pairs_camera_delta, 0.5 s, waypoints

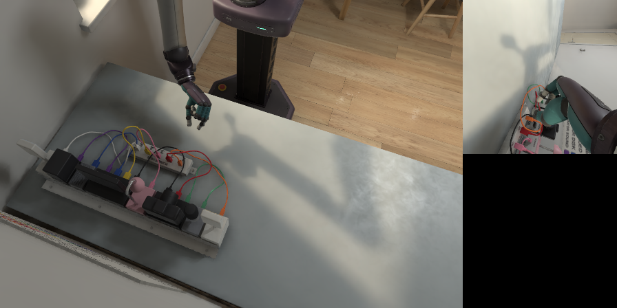R -123 -100 1076, -27 92 28, 93 33 -17, 9, tips 15 30 125, 15 64 126, 6 44 74, -10 40 66, -21 39 59. Base. Camera 1797, -1 -43 -90

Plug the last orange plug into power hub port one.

position x=+33 y=-82 z=-66 rotation rx=-0.2 ry=+0.8 rz=-0.3 grip=+31 thumb thumb_x=+0 thumb_y=-21 thumb_z=+0 index index_x=+0 index_y=+20 index_z=+0 middle middle_x=+0 middle_y=+0 middle_z=+0 little little_x=+1 little_y=+0 little_z=+0 | base forward=+0 left=+0 turn_left=+0.0
